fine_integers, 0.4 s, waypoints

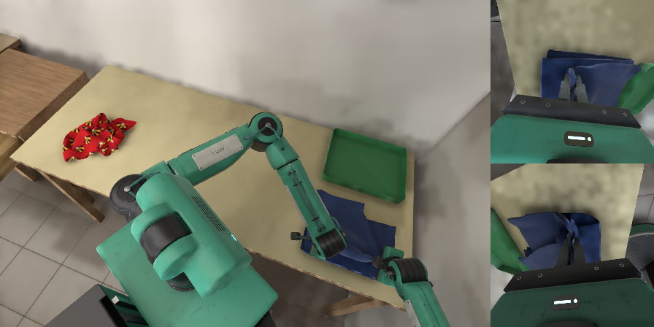R 546 -339 63, 33 16 -93, -84 -40 -37, 7. L 461 -144 63, 34 15 -93, 84 39 37, 8. Base. Camera 40 -150 1006, 41 37 -84, 71 -71 4
54578,-33887,6296,-23705,15043,-2858,705,46101,-14369,6251,15580,24419,4704,816,0,0,0

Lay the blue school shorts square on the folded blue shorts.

54203,-33951,6279,-23731,15056,-2851,468,45722,-14347,6323,15550,24370,4733,640,18,9,-2
